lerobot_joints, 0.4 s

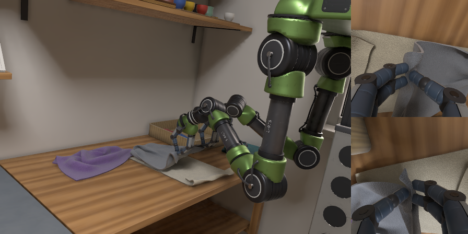R joints -35 -2 125 -30 -78 -147, 476 -34 107, 23 0 -97, -97 7 -23, 2, tips 0 -9 144, 12 11 146, -12 8 144. L joints -18 -8 132 -22 -74 -155, 477 143 108, 23 0 -97, 96 17 23, 0, tips 0 8 143, 12 -10 146, -12 -9 145. Torso joints 588. Base. Camera -284 1087 533, 63 -74 -23, -73 -67 13
{"right_j1.pos": -34.9, "right_j2.pos": -1.7, "right_j3.pos": 124.7, "right_j4.pos": -30.4, "right_j5.pos": -78.1, "right_j6.pos": -146.7, "right_grip.pos": 2, "right_thumb_x.pos": 0.0, "right_thumb_y.pos": -9.4, "right_thumb_z.pos": 143.5, "right_index_x.pos": 11.5, "right_index_y.pos": 11.3, "right_index_z.pos": 145.7, "right_middle_x.pos": -11.5, "right_middle_y.pos": 8.5, "right_middle_z.pos": 144.4, "left_j1.pos": -18.3, "left_j2.pos": -8.4, "left_j3.pos": 131.6, "left_j4.pos": -21.7, "left_j5.pos": -74.0, "left_j6.pos": -154.8, "left_grip.pos": 0, "left_thumb_x.pos": 0.0, "left_thumb_y.pos": 7.5, "left_thumb_z.pos": 143.0, "left_index_x.pos": 11.5, "left_index_y.pos": -9.7, "left_index_z.pos": 145.6, "left_middle_x.pos": -11.5, "left_middle_y.pos": -9.0, "left_middle_z.pos": 145.2, "t1.pos": 587.9, "forward.pos": 0.0, "left.pos": 0.0, "turn_left.pos": 0.0}

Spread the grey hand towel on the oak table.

{"right_j1.pos": -36.6, "right_j2.pos": -5.6, "right_j3.pos": 123.9, "right_j4.pos": -29.2, "right_j5.pos": -79.1, "right_j6.pos": -144.5, "right_grip.pos": 0, "right_thumb_x.pos": 0.0, "right_thumb_y.pos": 6.5, "right_thumb_z.pos": 135.7, "right_index_x.pos": 11.5, "right_index_y.pos": -2.8, "right_index_z.pos": 139.5, "right_middle_x.pos": -11.5, "right_middle_y.pos": -2.1, "right_middle_z.pos": 139.4, "left_j1.pos": -19.1, "left_j2.pos": -12.8, "left_j3.pos": 130.7, "left_j4.pos": -20.4, "left_j5.pos": -74.0, "left_j6.pos": -153.8, "left_grip.pos": 0, "left_thumb_x.pos": 0.0, "left_thumb_y.pos": -7.1, "left_thumb_z.pos": 135.0, "left_index_x.pos": 11.5, "left_index_y.pos": 4.2, "left_index_z.pos": 139.2, "left_middle_x.pos": -11.5, "left_middle_y.pos": 3.3, "left_middle_z.pos": 140.0, "t1.pos": 587.9, "forward.pos": 0.0, "left.pos": -0.1, "turn_left.pos": 0.0}
